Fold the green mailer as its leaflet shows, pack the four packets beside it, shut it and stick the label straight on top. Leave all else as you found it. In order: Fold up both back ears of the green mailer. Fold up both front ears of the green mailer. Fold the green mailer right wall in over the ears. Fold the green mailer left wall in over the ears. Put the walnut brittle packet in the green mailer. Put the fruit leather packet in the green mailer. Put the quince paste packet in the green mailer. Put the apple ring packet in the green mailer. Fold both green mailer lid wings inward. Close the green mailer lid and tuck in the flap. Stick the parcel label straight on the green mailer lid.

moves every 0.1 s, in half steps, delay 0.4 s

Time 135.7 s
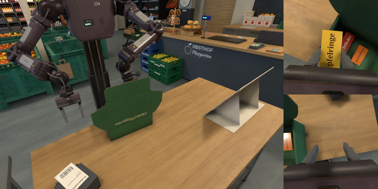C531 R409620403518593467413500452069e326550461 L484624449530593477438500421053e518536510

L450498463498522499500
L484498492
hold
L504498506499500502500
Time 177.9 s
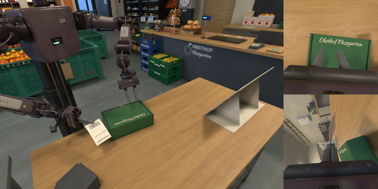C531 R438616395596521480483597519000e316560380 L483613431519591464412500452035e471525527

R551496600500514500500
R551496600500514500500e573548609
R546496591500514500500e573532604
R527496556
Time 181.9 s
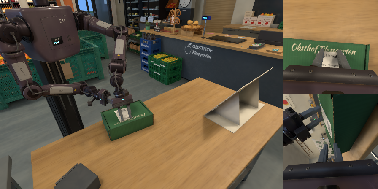C531 R455631452589521460488596524014e342592435 L473633416518591464411500455035e464537509

L475506548
R501500498500500500500 L470506553
L472506555
L472506555
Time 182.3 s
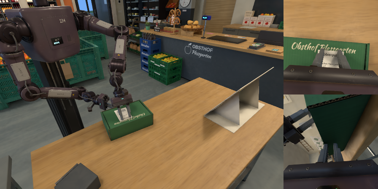C531 R455638451592519466488597523015e341592432 L472633418519591463411500455035e465537511

L472506554
L473506547
L477506542e505494526
L485504526
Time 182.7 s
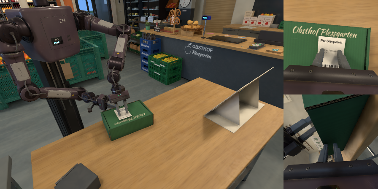C531 R455639450592519467488597523014e341591431 L467633429519591463411500455035e467537520

hold
hold
L497504503
L497504503504500501500
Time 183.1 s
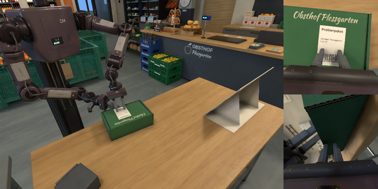C531 R455639450592519467488597523014e341592431 L462633437519591463411500455035e469536528

L493506508512500507500
L487508512522500511500
L484508518525500512500
L486506520525500514500
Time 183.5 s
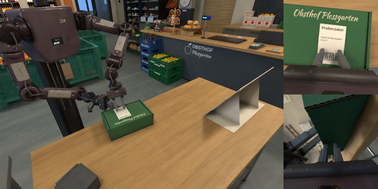C531 R455639450592520467488597523014e341592431 L462634438519591463411500455035e469536528

L488506519523500511500
L492506514520500510500
L494506509512500507500
L495504507
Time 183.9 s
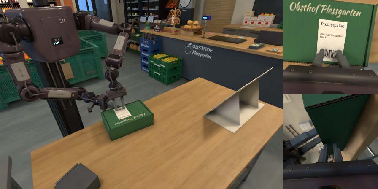C531 R455639450592519467488597523014e341592431 L460634440512597477411500455035e468535522

hold
hold
R469480503500500500536e483496483 L503466510502500501514
R439460502e459494469 L511430515
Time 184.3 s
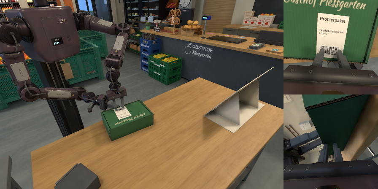C531 R455638450592519467488597523014e341592431 L459634441506599488411500455035e467535516

R429450494 L528424526
R436442483 L543440543
R442440477 L557450553
R446440474 L560456556
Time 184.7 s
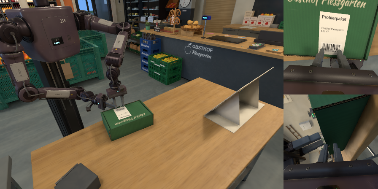C531 R451636450592520467488597523014e339591430 L460629443506599488411500455035e468533517

R444440473 L560456556
R448444475 L555458552
R465464484 L531474531
L506492511
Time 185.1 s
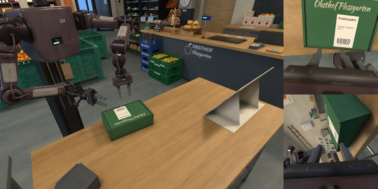C531 R437623446592520467488596523050e327588420 L471617453506599488411500455049e471525528

hold
hold
hold
hold
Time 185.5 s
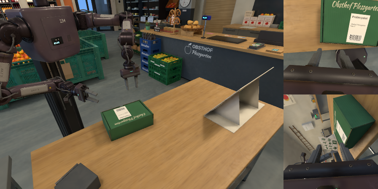C531 R429613442592520467488596523050e318583411 L480610461506599488411500455049e471520539

L496498499
R496500500
hold
hold
hold
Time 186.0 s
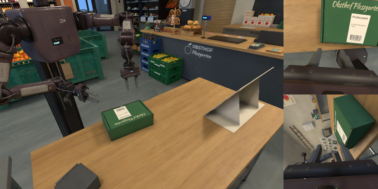C531 R429614442592519467488597523050e318583411 L480610461506599489411500455049e471520539

hold
hold
hold
hold
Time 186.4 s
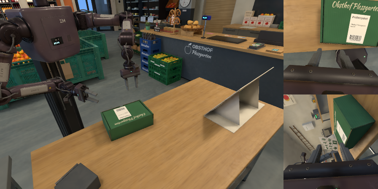C531 R429614442592519467488597523050e318583411 L480610461506599489411500455049e471520539

hold
hold
hold
hold
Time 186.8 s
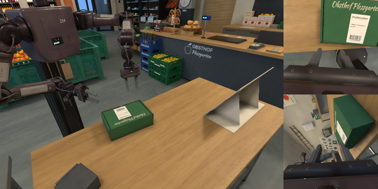C531 R429614442592519467488597523050e318583411 L480610461506599489411500455049e471520539

hold
hold
hold
hold
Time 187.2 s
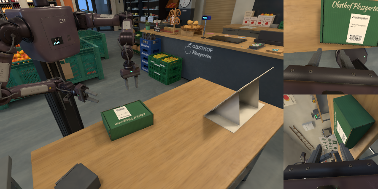C531 R429614442592519467488597523050e318583411 L480610461506599489411500455049e471520539

done
